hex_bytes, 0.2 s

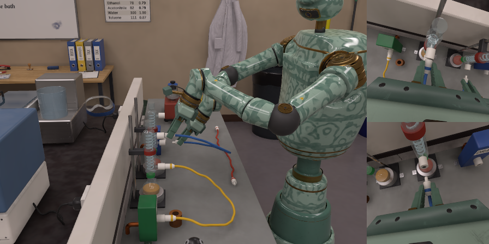R -13 567 1247, -60 80 -1, -4 -2 100, 16. L -44 447 1047, -48 88 -2, -4 0 100, 16. Base. Camera 711, 0 36 93, 100 0 0

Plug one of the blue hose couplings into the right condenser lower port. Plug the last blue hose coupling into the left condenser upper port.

800800800800800800FF2850801828800800800FFF800800800
